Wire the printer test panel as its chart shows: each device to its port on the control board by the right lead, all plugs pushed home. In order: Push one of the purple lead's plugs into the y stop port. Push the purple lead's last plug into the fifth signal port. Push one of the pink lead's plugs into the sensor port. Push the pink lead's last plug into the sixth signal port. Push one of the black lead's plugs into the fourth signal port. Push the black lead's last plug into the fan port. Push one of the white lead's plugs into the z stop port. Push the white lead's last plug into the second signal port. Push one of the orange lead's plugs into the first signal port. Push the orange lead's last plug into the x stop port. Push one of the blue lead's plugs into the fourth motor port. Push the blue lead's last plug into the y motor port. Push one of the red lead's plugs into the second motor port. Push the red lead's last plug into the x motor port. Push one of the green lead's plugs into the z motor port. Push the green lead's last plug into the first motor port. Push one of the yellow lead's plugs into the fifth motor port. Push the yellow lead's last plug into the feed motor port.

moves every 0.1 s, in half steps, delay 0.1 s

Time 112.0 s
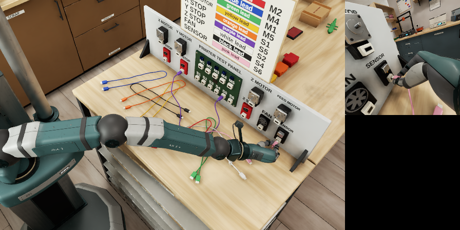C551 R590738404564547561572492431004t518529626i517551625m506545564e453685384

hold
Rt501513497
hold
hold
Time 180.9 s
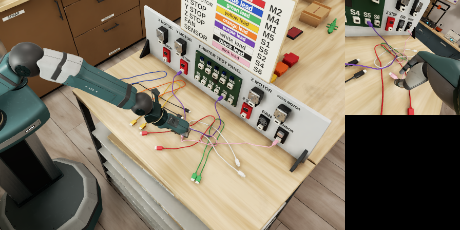C551 R504741421509597524594500465010t515529625i515565626m507543574e395647418

hold
hold
R506508501505506497500t500506500i501493500
R513514501509512494500
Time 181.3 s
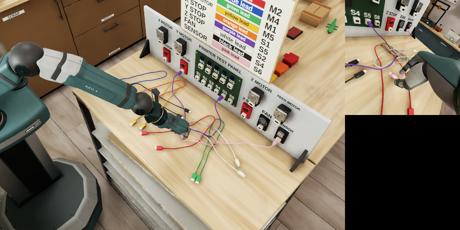C551 R504741421509597524594500465010t515529625i515565626m507543574e395647418

R517516502511514494500t500506500i501493500
R515514503511512495500t500503499i500496499
Rt501506498i501492498m500500499
R502504500502502498500t500501500i500499500m499500500
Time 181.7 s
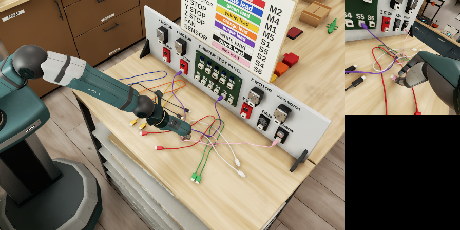C551 R507744422514594530590500457000t515535624i516557626m507543574e397649418

Ri500501500
hold
hold
R500504500
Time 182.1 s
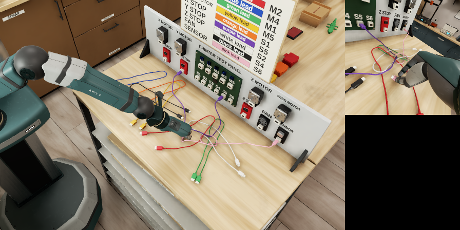C551 R507744422516594531590499456000t515536624i516556625m506543574e397650418

R500510500
R500512500
R500510500
R500508500
